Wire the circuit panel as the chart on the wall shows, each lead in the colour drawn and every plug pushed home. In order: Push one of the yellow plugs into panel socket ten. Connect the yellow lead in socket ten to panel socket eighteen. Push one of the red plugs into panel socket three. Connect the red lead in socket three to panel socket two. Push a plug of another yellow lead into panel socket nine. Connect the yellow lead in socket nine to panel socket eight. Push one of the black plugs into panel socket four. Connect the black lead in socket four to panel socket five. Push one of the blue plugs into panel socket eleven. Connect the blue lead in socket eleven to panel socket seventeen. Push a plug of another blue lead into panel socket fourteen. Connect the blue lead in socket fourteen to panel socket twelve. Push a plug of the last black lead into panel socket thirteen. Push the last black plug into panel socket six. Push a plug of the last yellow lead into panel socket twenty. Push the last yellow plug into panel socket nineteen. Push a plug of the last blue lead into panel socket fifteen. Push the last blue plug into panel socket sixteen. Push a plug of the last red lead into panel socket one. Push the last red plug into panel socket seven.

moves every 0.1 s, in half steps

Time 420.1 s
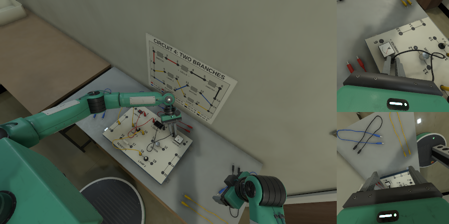C558 R561664270488598513426500432090e555633173 L521713345519573434404500472022e417671369

hold
L496498498
hold
hold
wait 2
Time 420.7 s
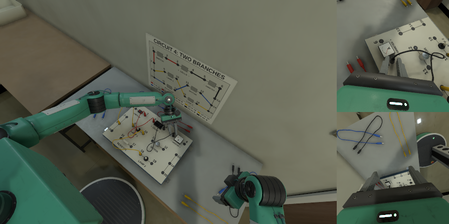C558 R561664270488598513426500432090e555633173 L521713345519573434404500472022e417671369

L493476518
L485450537500500498500
L482420551500502494500
L484404549502506490500
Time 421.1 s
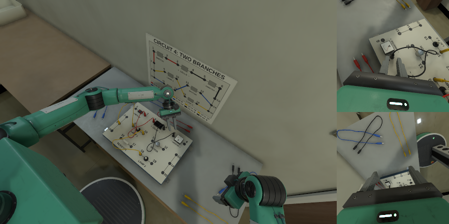C558 R561664270488598513426500432090e555633173 L519705351520572434404502472022e415667373

L487414534509518474500
L495434516515530459523
L496452510518536451500
L498460510518536451500
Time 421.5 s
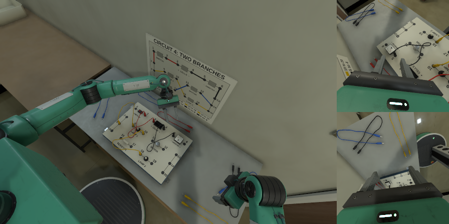C558 R561664270488598513426500432090e555633173 L518690356527572437404528492045e411662377

L496466512520536451500
L494468512522534451500e482510507
L494470512524534451500
L494474514526534453500
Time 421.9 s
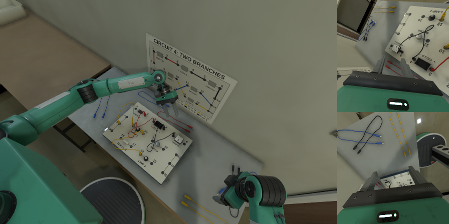C558 R561664270488598513426500432090e555633173 L517683359537571440422559521045e406663379

L495474516528534453500
L495476518528534453500
L493480522531534455500
L491484526533534455500
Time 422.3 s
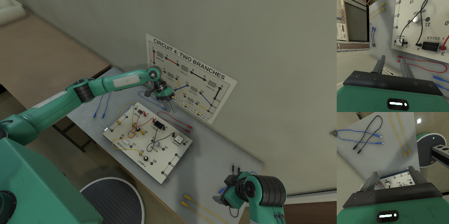C558 R561664270488598513426500432090e555633173 L517679363547569445454572552045e401664381

L489486532533534457500
L487488534535532459500
L487490540537532459500
L485494545537532459500
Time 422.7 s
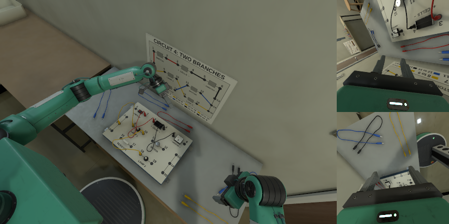C558 R561664270488598513426500432090e555633173 L515676371555567450491564576045e396665382

L482498551539532459500
L480504555539530461500
L480518557541530463500
L482534557541528465500
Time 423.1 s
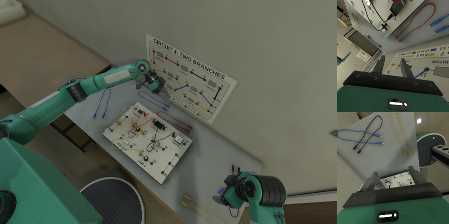C558 R561664270488598513426500432090e555633173 L512678382564563455526538589045e389668383

L482558553539526467500
L484580549537524469500
L483600543529518475500
L487608532521512483500
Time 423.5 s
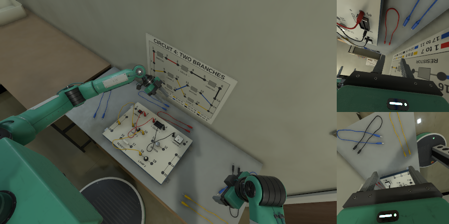C558 R561664270488598513426500432090e555633173 L509694393570559460546507589045e384677380

L491598520512506492500
L494574512
L496540506
hold
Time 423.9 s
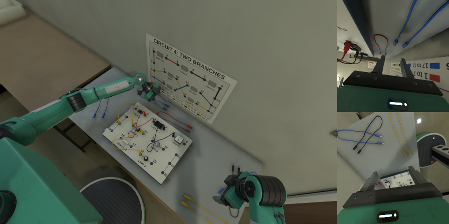C558 R561664270488598513426500432090e555633173 L508711396571558461548500588045e384683377

hold
hold
hold
L498512500500504500479
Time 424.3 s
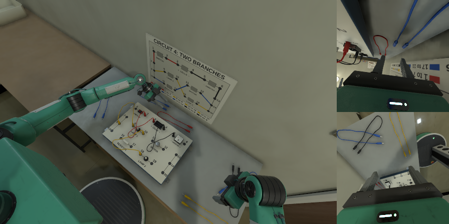C558 R561664270488598513426500432090e555633173 L508711396571558461548500588045e384683377

L496528500502508500500
L496540500502510500500
L496542500500510500500
L496534500500506500500
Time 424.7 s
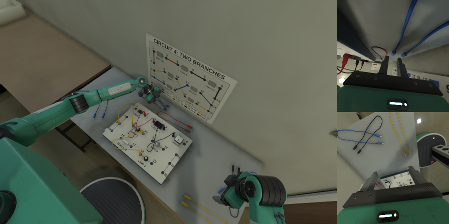C558 R561664270488598513426500432090e555633173 L508719396568559456554500584024e388684375

L498524500
L496518500
L496514500
L498508500500500500500
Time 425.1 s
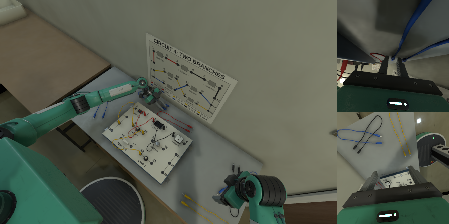C558 R561664270488598513426500432090e555633173 L507723396568559456554500584024e389685374

L498504500
hold
hold
L498504500500500500476
hold
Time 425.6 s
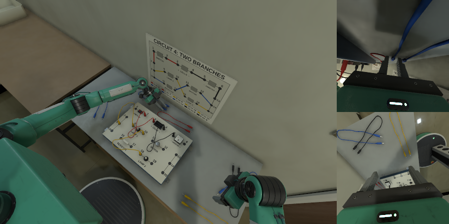C558 R561664270488598513426500432090e555633173 L507723396568558455555500584020e389685374

hold
hold
hold
hold
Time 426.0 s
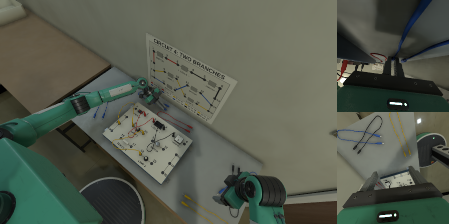C558 R561664270488598513426500432090e555633173 L507723396568558455555500584009e389685374

L496474492
L491444484502502498500
L489416472514508494500e472488513
L487410460528516489500
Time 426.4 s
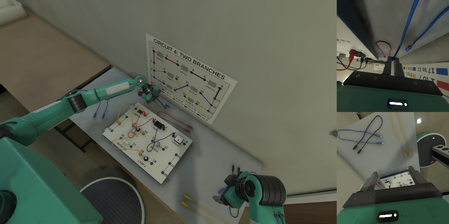C558 R561664270488598513426500432090e555633173 L506711393568559457557493582009e385684376

L486420454540522485500
L486438454545526482500
L486454454548530484500
L484462454550532484500
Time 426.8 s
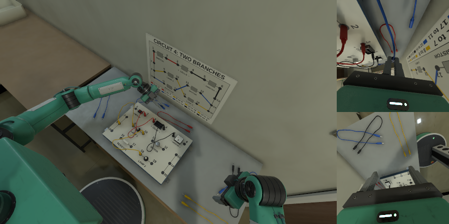C558 R561664270488598513426500432090e555633173 L504699383568565465569461561009e378681379

L484468452550532486500
L484474450548532486500
L484476450548532488500
L482482449548532490500
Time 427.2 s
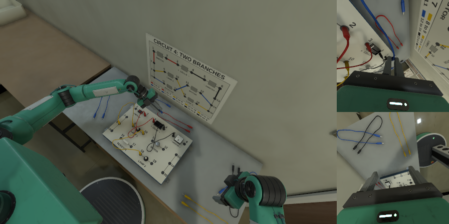C558 R561664270488598513426500432090e555633173 L501694373567569474574438526009e373678381

L482484447550534492500
L482488447550536492500
L482490445550536494500
L484494446548536496500
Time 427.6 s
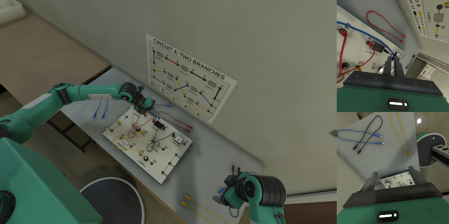C558 R561664270488598513426500432090e555633173 L497691361566574484571432482009e371674383

L484496448546536496500
L484498448548536498500
L482500453548538500500
L484502454548538502500
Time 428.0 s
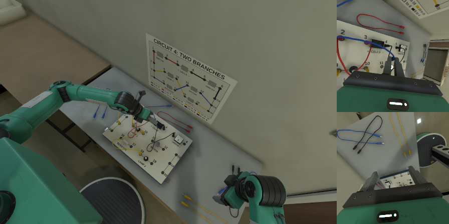C558 R561664270488598513426500432090e555633173 L494692351563577493560445442009e373671385

L485504458546538502500
L487508460546538504500
L487512464546540504500
L487516464546540506500
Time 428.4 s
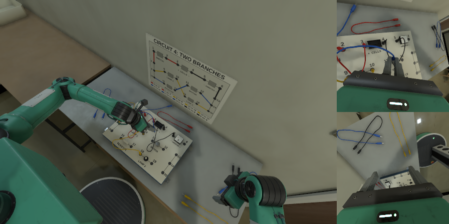C558 R561664270488598513426500432090e555633173 L492694343561580502540472413009e377666386

L487522468544540509500
L489528472542538509500
L491538478530528507500
L491542484518514505500
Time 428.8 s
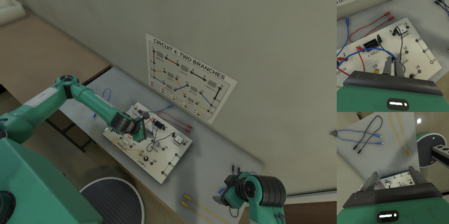C558 R561664270488598513426500432090e555633173 L490701338558581510519498402009e382663386

L494530492
L496510498502502500500
hold
hold
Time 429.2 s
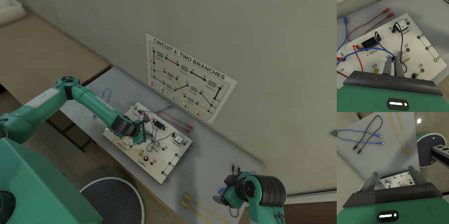C558 R561664270488598513426500432090e555633173 L490704337557581510517501402009e383665386

L498498498
hold
hold
L498498500
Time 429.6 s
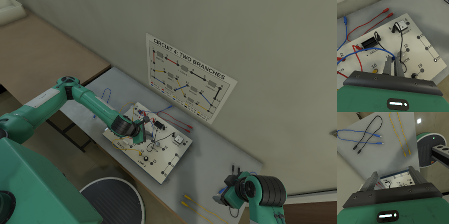C558 R561664270488598513426500432090e555633173 L490704337557581510517500402009e383665386

hold
hold
L492510498
L488520496498500498500
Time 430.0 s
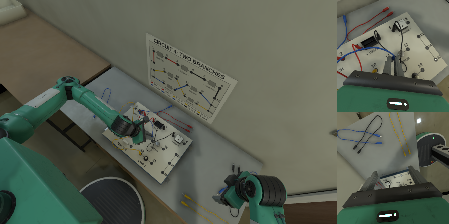C558 R561664270488598513426500432090e555633173 L489705337557581510517500402009e383665386

L490524496
L496518498
L500512500
L504508502
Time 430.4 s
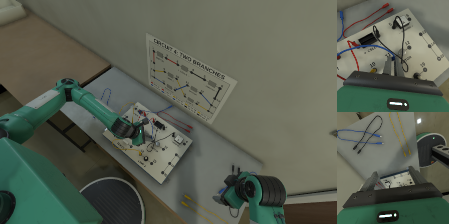C558 R561664270488598513426500432090e555633173 L489709337558581510517499402009e381667385

L506506502
L506504502
L500504500
L496504500
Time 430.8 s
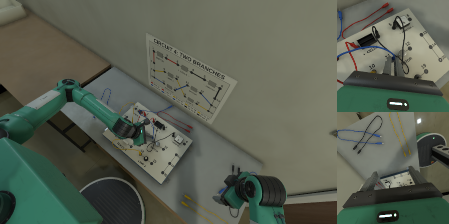C558 R561664270488598513426500432090e555633173 L490710337558581510517499402009e382668385

hold
hold
L496500500
hold
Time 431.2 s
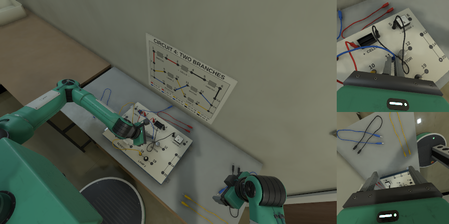C558 R561664270488598513426500432090e555633173 L490710337558581510517499402009e381668385

L496502500
L498508500502500498500
L498514500502500494500
L498518500
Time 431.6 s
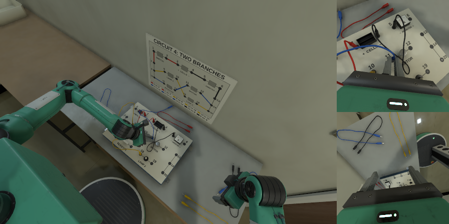C558 R561664270488598513426500432090e555633173 L490712337561579510517500402009e380670384

L498518500
L500520500
L500522500
L500514500500500504500
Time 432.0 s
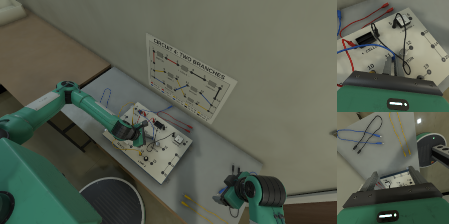C558 R561664270488598513426500432090e555633173 L490713337561578511517500402009e379671384

hold
L498504500498500502500
L496496500498500500500
L496496500500500500500
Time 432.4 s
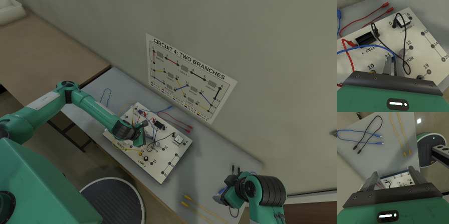C558 R561664270488598513426500432090e555633173 L490713337561579510517499402009e379671384

hold
L496496498
hold
hold
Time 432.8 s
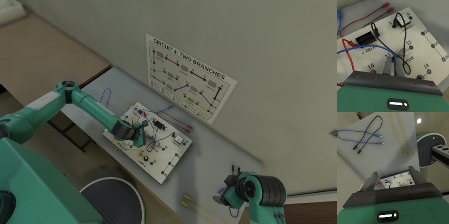C558 R561664270488598513426500432090e555633173 L490713337561579511517500402009e380671384

L496496498500500498513
L496498498500500500500
hold
hold
hold
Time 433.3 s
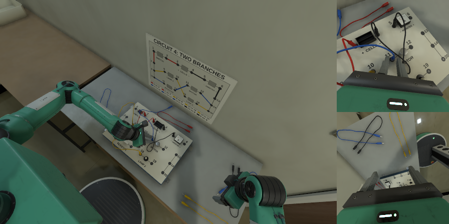C558 R561664270488598513426500432090e555633173 L490713337561579511517500402022e380671384

hold
L498498500
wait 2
R485504527 L482476497
R472512555 L466450493e480484511
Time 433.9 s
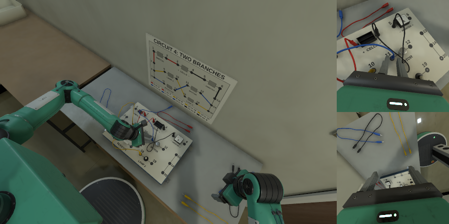C558 R559665273488598513426500432090e556633175 L488710336561579511517500402022e379670384

R457522585500496496500 L454422494496496502500
R447526606502492492500 L452404494494492508540
R444530614502490488500 L458400499489482518540
R446530614502488488460e524522619 L464410507483472531540
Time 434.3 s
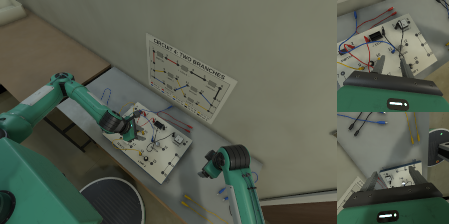C558 R549671295493599513430504429090e562639195 L479691336552585511527496404056e378660388

R446530612502486486460 L455430522481466537540
R444528614503484484463 L439448536483464537527
R444528614503482482500 L418462553489470528500
R444526614501480480500 L404468565493480520500
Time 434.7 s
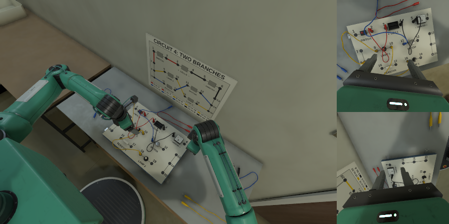C558 R538678319503599514440513421045e564643222 L465681345529595511548495413091e377650391

R446526612501478476500 L398472571494486514500
R446528612499476476500e470502633 L398474573496490510500
R448528610499476474500e464498625 L400474571498492508500
R450528610497474472500e454494628 L400474569498492508500
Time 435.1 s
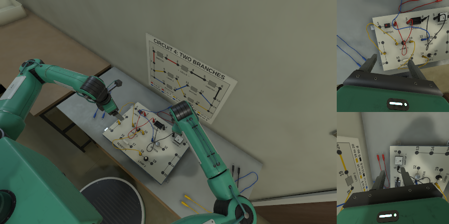C558 R527684343518597514458520412045e558644249 L444676360522597510555496416091e352644391

R452526608495472470500 L402476567498494508500
R452524608495470468500 L402474569500494506500
R451526606493470466500 L402476571500496504500
R455524602491470466500 L402476569500496504500
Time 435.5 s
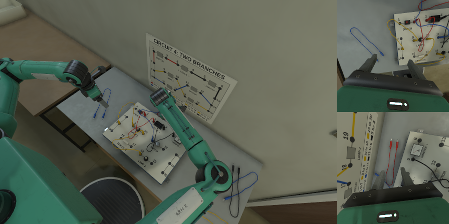C558 R517690366536592514482522404045e546642274 L424671376518598510558498418091e328640385

R455524600487468464500 L402474569500496504500
R457522597485468462500 L404474567500496504500
R459520595483468461500 L404474567500496504500
R461520591481468463500 L408476565
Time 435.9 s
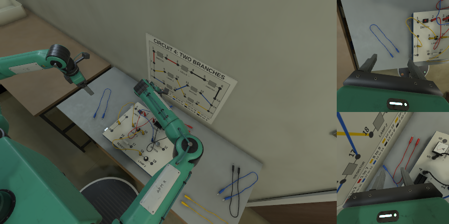C558 R507695387556582514510510401045e525640296 L403666391515598510560499420091e307635374

R467518577483474469500 L422480555500498502500
R476512557487482478500e408500553 L441484540500498502500
R491506530494492488500 L469490521
L492494504
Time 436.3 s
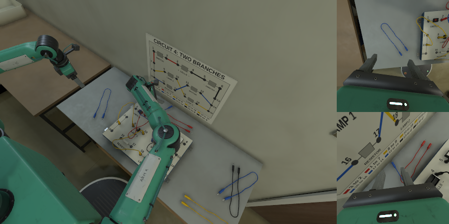C558 R502698398565574514521500402045e507640307 L393664399515598510560499420091e298632367

hold
hold
hold
hold
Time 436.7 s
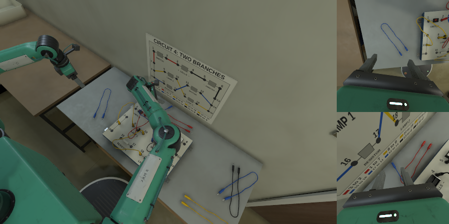C558 R502698398565575514521500402045e507640307 L393664399515598510561499420091e298632367

hold
R504498496 L504498494
hold
L502498496
